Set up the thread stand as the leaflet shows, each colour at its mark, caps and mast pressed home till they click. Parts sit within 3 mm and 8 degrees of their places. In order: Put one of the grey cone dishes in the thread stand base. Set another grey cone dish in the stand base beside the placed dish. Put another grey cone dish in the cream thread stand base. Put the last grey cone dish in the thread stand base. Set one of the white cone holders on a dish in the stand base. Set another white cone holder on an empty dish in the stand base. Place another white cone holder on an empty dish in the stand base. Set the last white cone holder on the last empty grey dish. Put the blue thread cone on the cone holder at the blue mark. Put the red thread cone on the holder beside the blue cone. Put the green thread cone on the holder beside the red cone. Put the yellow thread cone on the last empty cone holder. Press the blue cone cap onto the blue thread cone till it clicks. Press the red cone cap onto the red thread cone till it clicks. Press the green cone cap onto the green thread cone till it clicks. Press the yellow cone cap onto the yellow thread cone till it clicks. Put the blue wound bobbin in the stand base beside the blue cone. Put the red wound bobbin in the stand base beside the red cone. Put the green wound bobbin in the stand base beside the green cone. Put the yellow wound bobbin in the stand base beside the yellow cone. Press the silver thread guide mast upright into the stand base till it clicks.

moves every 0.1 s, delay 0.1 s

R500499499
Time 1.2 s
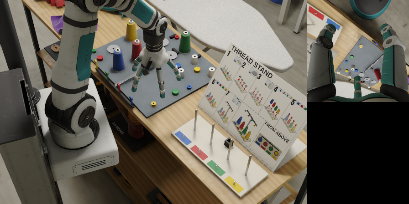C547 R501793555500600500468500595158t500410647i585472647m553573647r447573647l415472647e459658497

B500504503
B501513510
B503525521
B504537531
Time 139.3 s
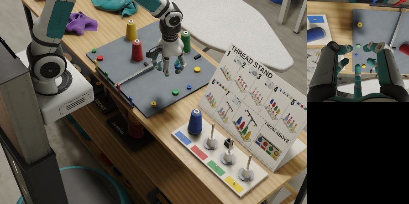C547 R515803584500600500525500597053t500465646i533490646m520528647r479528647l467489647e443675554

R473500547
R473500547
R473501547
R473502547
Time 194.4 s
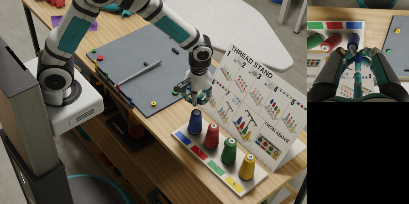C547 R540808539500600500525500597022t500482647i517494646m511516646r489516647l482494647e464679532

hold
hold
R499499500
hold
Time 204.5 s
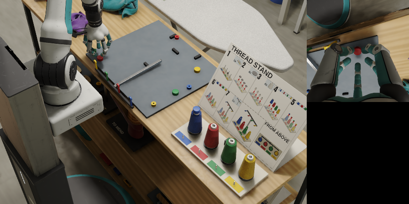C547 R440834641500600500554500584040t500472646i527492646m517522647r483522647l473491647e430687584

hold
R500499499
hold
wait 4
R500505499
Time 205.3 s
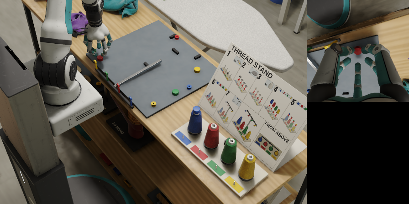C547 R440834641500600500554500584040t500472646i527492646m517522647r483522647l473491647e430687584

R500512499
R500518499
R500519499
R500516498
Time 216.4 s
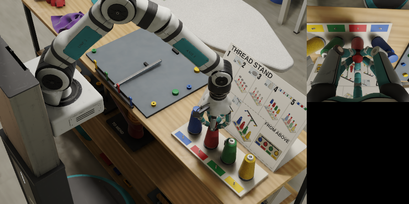C547 R555816520500600500525500597025t500478645i521495646m512516646r488515646l480494646e477688525

Rt500497499i502499499m501501499r499501499l498499499
hold
Rt500498500r499501499
Rt500501500l499500500
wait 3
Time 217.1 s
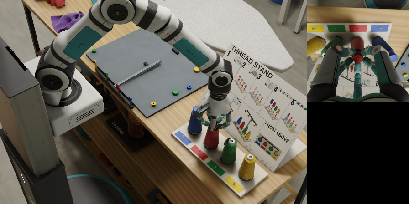C547 R555815520500600500525500597027t500477644i523494645m513517645r487516644l479494645e477688525

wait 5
R498491500t500498501i502499501m502504501r497504501l497499501
R498483502t500497501i502498501m503505501r497505501l496498501
R494477510t500496501i503498501r497505501l496498501
R489477520t500497501i502498501m502503501r498503501
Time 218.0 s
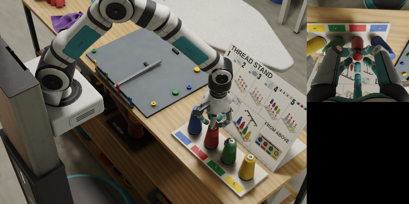C547 R555811521500600500525500597034t500475645i524493646m515520646r485520645l476493646e473685526

R483483533500499500500r499502501l498499501
R480492543
R477500547501499500500
R477505548501499500500i501500500
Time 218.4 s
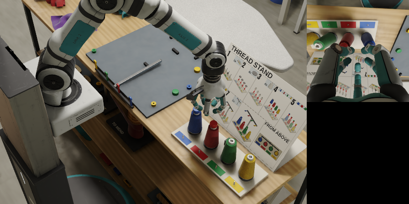C547 R548806536501600499524500597039t500472646i526492646m516522646r484522646l474492647e466680532

R477509547500498500500
R477511547
R477513546501499501500
R478515545501498501500
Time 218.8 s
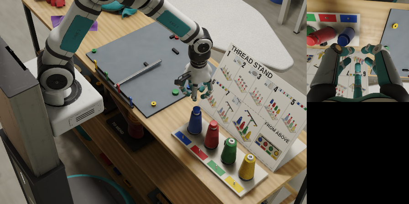C547 R538810557501600499522501597039t500472646i527492646m516522646r484522646l474492647e464679540

R478518544
R478520544
R480523542501499500500
R482528537
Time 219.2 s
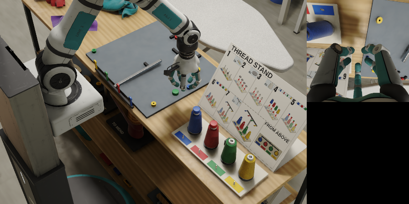C547 R529818576500600499521501598039t500472646i527492646m516522646r484522646l474492647e465682549

R486530528
R490529519
R494523510
R498515503
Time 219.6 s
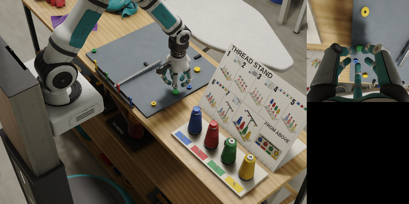C547 R524829587500600499520501598039t500472646i527492646m516522646r484522646l474492647e469687556

R499506499
hold
R500499499
hold
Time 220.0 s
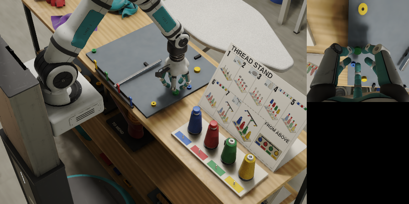C547 R523834588500600500520500598039t500472646i527492646m516522646r484522646l474492647e471689557

hold
hold
R500499498
hold
hold
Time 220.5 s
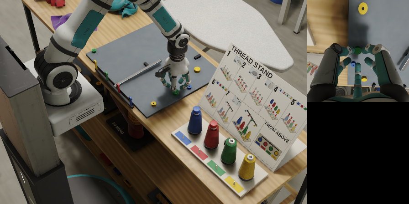C547 R523834588500600500520500598039t500472646i527492646m516522646r484522646l474492647e471689557

hold
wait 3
R500506499
R500513500
R500518499
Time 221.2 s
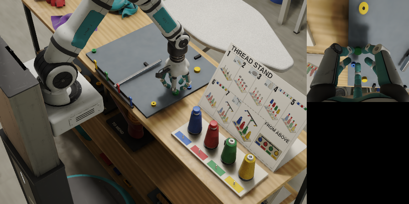C547 R524836587500600500520500598039t500472646i527492646m516522646r484522646l474492647e472690558

R500519499
R499516499
R499510499
R500504499
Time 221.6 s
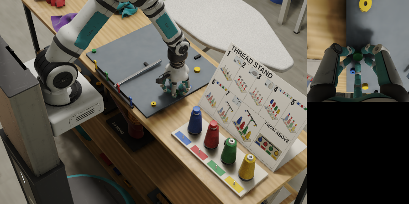C547 R524843588499600500520500598039t500472646i527492646m516522646r484522646l474492647e476695560

R500501499
hold
Rt500501500i499500500m499499500r501499500l502501500
Rt500504500i496501500m497496500r503497500l505502500
hold
Rt500504500i496501500m497496500r502496500l506502499
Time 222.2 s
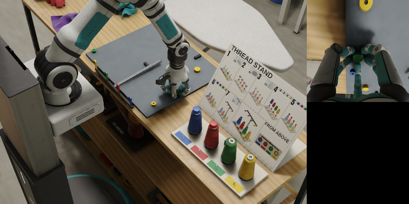C547 R524844588500600500520500598037t500473646i526492646m516521647r485521646l475492647e476695560

Rt500504500i496501500m497496500r502496500l506501499
Rt500504500i496501500m497496500r502496500l505501500
Rt500504500i496501500m497496500r503496500l504501500
Rt500502500i495502500m500500499r503496500l499500500
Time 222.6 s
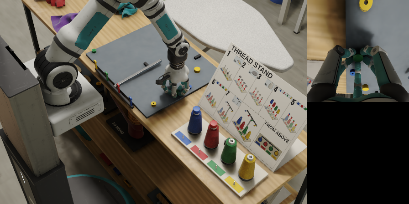C547 R524844588500600500520500598026t500479646i521493647m512517647r488517647l481494647e476695560

Rt500501500i499500500m498498499r501499500l502501499
Rt500505497i492503496m494492495r505494496l509503495
Rt500510495i486505492m490486492r509489492l516505492
Rt500513493i482506489m488484489r511485489l519506489
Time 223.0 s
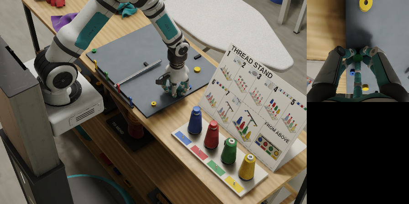C547 R524844588500600500520500598024t500479647i520493647m512516647r488516647l481494647e476695560

hold
hold
R500491499
R502481497
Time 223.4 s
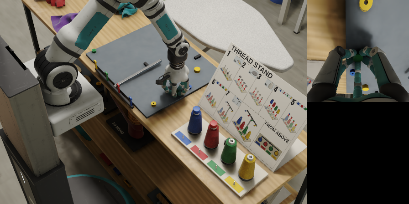C547 R524844588500600500520500598022t500480646i519494646m511516646r489515646l482494646e476695560

R509471488
R517467477
R525468468
R530472463500501500500
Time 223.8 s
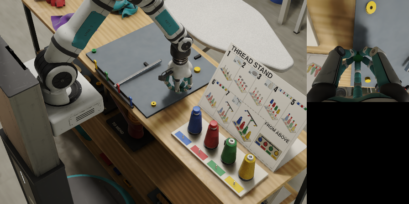C547 R528833583500600500520500598022t500480646i519494646m511516646r489515646l482494646e473689555

R531476459
R530478457i483505490m490484490
R530479456499501499500
R528481455
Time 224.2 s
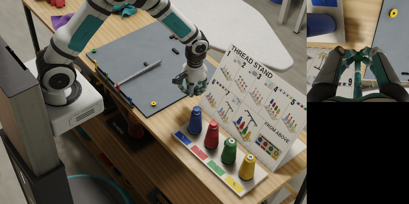C547 R541823566500600501521500598022t500480646i519494646m511515646r489515646l482494646e473687545

R526482454500502500500
R526483453
R525484451
R523485451499501500500
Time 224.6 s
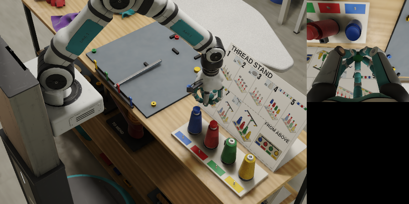C547 R553815547500600501523499597022t500480646i519494646m511515646r489514646l482494646e475687536

R521485450
R519486449500501499500
R518488448500501499500
R516490449
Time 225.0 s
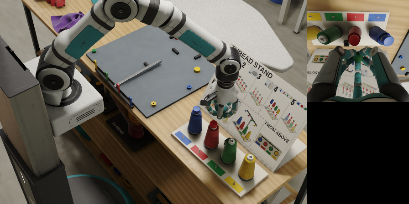C547 R562809526500600501524499597022t500480646i519494646m511515646r489514646l482494646e478689527

R514495454
R510500461
R506505474
R502507487
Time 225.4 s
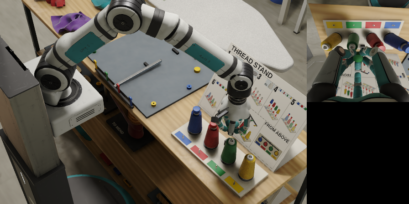C547 R569807504500600501525499597022t500480646i519494646m511515646r489514646l482494646e483694518

R499505496
hold
hold
R499498500
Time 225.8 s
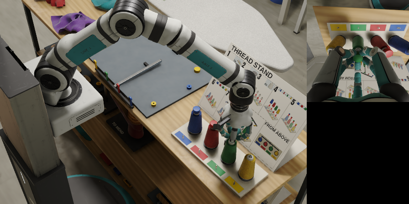C547 R570809502500600500525500597022t500480646i519494646m511515646r489514646l482494646e483694517

hold
Rm491484491
hold
Rm491484490l517507490
hold
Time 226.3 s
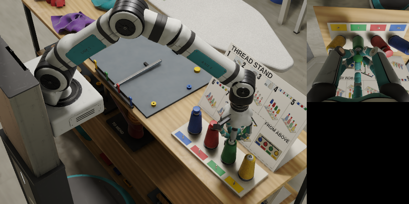C547 R570809502500600500525500597022t500480646i519494646m511515647r489515646l483494646e483694517

hold
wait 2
R498499501
Rm490485490l517505491
R498498501
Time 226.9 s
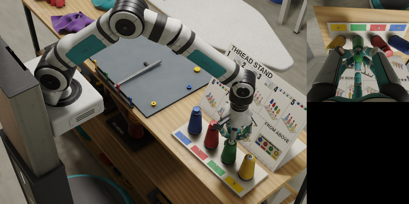C547 R570809502500600500525500597022t500480646i519493646m512515647r489515646l482494646e483694517

hold
hold
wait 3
R498503500
R498507500
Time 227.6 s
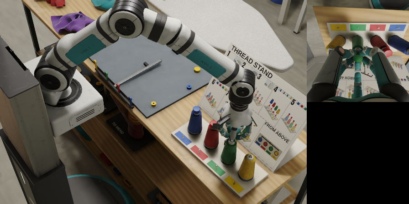C547 R570809503500600500525500597022t500480646i519493646m511515647r489515646l482494646e483694518

R498509500
R498508500
R498507500
R499505500r509486490
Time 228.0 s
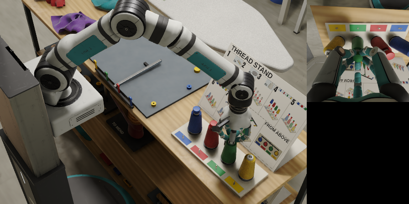C547 R569813503500600500525500597022t500480646i519493646m511515647r489515646l482494646e484695517

hold
hold
hold
R499501500t500515491i479507486m488481487r512483487l522507487
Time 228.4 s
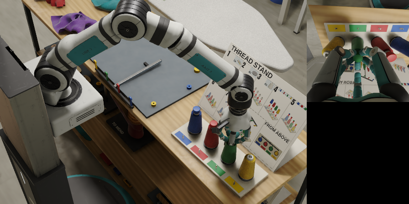C547 R569814502500600500525500597022t500480646i519494646m511515646r489514646l482494646e485696517

R499503500t500524484i467511475m481472475r519473476l533511475
R498505500t500529479i462512467m477467467r522469468l538513467
R498507500i462512467l538513467
R498509500r522469468l538512467
R498511500
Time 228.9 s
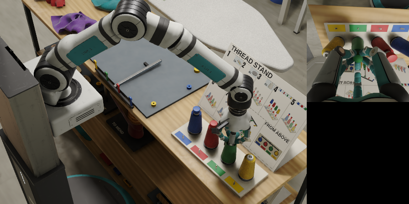C547 R569815502501600500525500597020t500481645i518494645m511515646r489514645l483494646e485697517

R498512500
R498514500m476467466r523469468l538513466
hold
hold
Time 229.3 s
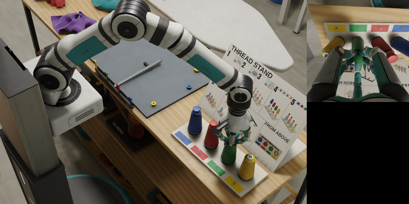C547 R569815502501600500525500597020t500482645i518494645m510515646r490514645l483495645e485697517

R498509500
R498505500
R498501500
R498497500
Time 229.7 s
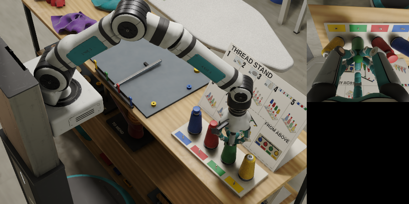C547 R569815502501600500525500597020t500482645i518494645m510515646r489514645l483495645e485697517

R498497500
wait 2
Rt500515492i479507487m486481486r513482487l522507486
Rt500499500i499500500m500499500r500499500l501500500
Ri501500500m501500500r500500499l499500500
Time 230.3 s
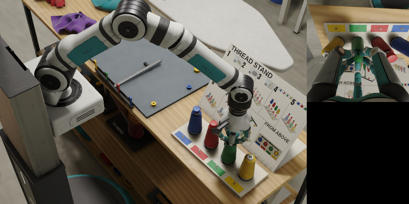C547 R569815502500600500525500597021t500481645i518494645m510515646r489515646l483494646e485696517

Rm501500499r500500499
Rt500500499i500500499m500500499r501500499
Rt500500499i500500499m500500499r500500499l500500499
Rt500496499i503499499m502502499r499502499l497499499
Ri504499500m502503500r498503499
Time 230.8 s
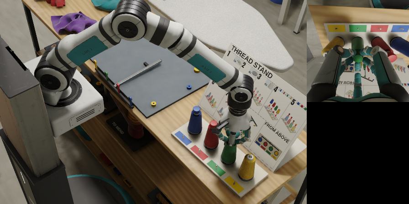C547 R569815502500600500525500597027t500478645i521493645m512518646r487517645l480494646e485696517

Rt500497500i503499500m502502500
Rt500500501m502502501r498502501l497499501
Rt500499502i501499501m502502501r499502502l497499501
Ri501499501r499502501
Rt500498501i502499501l498499500
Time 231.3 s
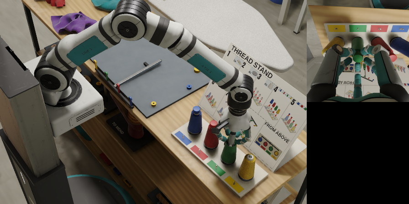C547 R569815502500600500525500597035t500475646i524492646m515521647r485521646l476492646e485696517

Rm501501500r499501500
hold
R499494501t500498500i501500500m501501500r499502500l498499500
R498486502i501500500
R494482511
R487483526
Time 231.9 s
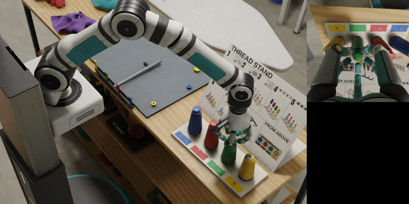C547 R569811503500600500525500597039t500472647i526492646m516522647r484522646l473491646e483694518

R482487540
R479493549
R478499552
R479502553
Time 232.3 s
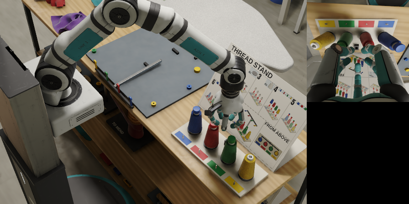C547 R563807518500600500525500597040t500472647i526492646m516522647r484523646l473491646e478688524

R479503553
R480504553
R481505553
R482506553
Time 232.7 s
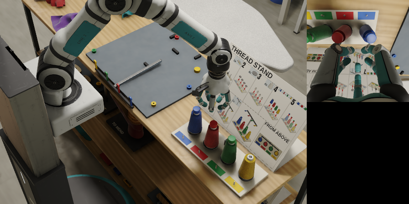C547 R554809541500600500525500597040t500472647i526492646m516522647r484523646l473491646e473685533

R482507553
R484507554
R485508554
R487508554
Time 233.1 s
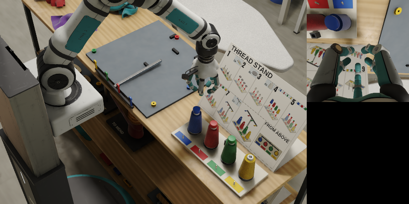C547 R546812567500600500525500597040t500472647i526492646m516522647r484523646l473491646e471685545

R489509554
R491510554
R494511554
R498513554
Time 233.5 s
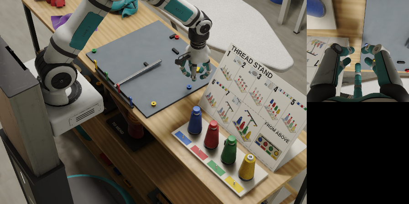C547 R542816588500600500525500597040t500472647i526492646m516522647r484523646l473491646e472688554

R503515553
R508518551501501500500
R513521544
R515525534
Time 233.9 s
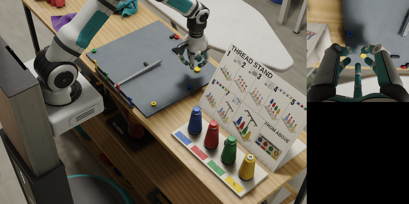C547 R544824614500600500526500597040t500472647i526492646m516522647r484523646l473491646e478702569

R513523521
R508517510
R504510502
hold
